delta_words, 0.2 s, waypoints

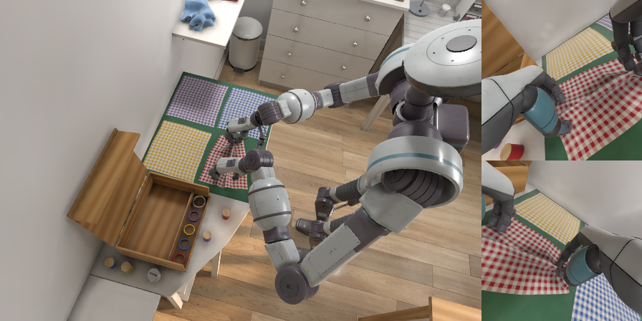R 90 1275 813, 0 100 -2, -97 0 25, 0, tips 24 56 150, 30 73 153, 5 58 153. L 50 1288 640, 0 100 1, 99 0 -15, 50, tips 22 -23 153, 30 -92 155, 6 -95 154. Base. Camera 1328, 8 87 49, 100 -9 0

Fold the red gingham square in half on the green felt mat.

R right 0 tipaway 1t501518492i499488496m501493496 L left 2 away 1 tipaway 0 close 1t500500500i500499500m500500500 B500501500
